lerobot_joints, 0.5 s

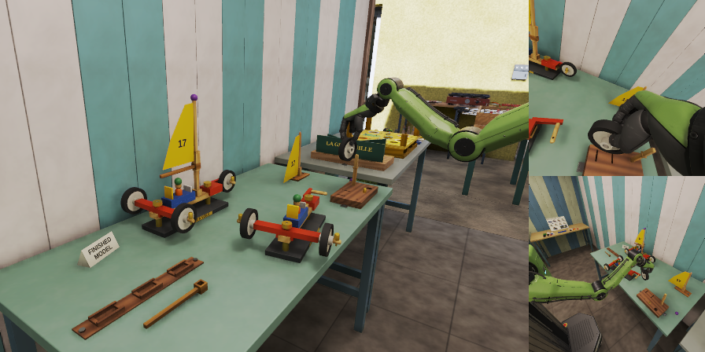R joints 49 4 77 -87 13, 706 -193 244, 5 9 -100, 97 -23 3, 7, tips 15 37 123, 24 59 125, 6 59 124, -10 43 56. Torso joints 690. Base. Camera 230 957 493, 56 -77 -31, -80 -60 3
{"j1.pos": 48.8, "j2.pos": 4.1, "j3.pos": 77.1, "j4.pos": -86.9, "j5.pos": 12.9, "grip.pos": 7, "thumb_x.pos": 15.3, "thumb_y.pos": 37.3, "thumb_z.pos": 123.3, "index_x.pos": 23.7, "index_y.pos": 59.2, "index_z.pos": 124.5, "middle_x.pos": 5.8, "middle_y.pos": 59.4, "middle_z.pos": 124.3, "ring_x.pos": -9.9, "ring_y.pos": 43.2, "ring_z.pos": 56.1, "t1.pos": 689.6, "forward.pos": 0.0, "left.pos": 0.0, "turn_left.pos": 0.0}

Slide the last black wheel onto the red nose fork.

{"j1.pos": 38.5, "j2.pos": -3.1, "j3.pos": 75.6, "j4.pos": -74.8, "j5.pos": -4.5, "grip.pos": 0, "thumb_x.pos": 16.4, "thumb_y.pos": 52.6, "thumb_z.pos": 117.9, "index_x.pos": 22.3, "index_y.pos": 50.8, "index_z.pos": 121.5, "middle_x.pos": 5.4, "middle_y.pos": 50.7, "middle_z.pos": 120.4, "ring_x.pos": -9.9, "ring_y.pos": 43.3, "ring_z.pos": 56.1, "t1.pos": 689.7, "forward.pos": 0.0, "left.pos": 0.0, "turn_left.pos": 0.0}
